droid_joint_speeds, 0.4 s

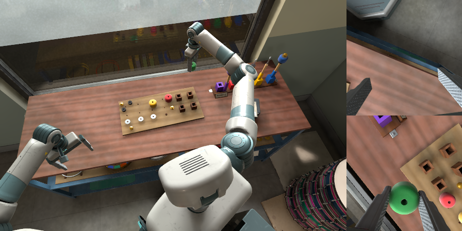R joints 67 60 -50 74 -107 105 173, 629 -585 224, 0 0 -100, -26 97 0, 51. L joints 91 46 -86 110 -88 94 -115, 570 234 253, 0 0 -100, 0 100 0, 128. Torso joints 744. Base. Camera 42 91 1176, 37 -32 -87, -67 -74 -1

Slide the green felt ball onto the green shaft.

[-0.03, 0.35, 0.09, -0.04, 0.09, 0.04, -0.05, 0.64, 0.00, 0.00, 0.00, 0.00, 0.00, 0.00, 0.00, 0.00, 0.000, 0.000, 0.000, 0.000]
